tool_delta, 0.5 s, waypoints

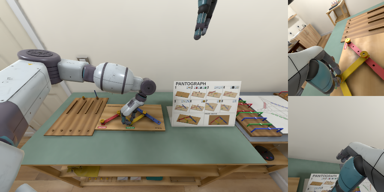R 208 42 433, 0 100 0, 45 0 89, 119, tips 21 -14 152, 30 130 154, 6 130 155. L -87 505 377, 1 100 -1, 81 0 58, 4, tips 24 -49 150, 34 -76 155, 9 -70 153. Base. Camera 570, 0 63 77, 100 0 0

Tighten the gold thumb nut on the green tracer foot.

R501501501500500500500t500500500i500500500m500500500 L503502504500500500522t499516502i499490500m501485501 B500500500
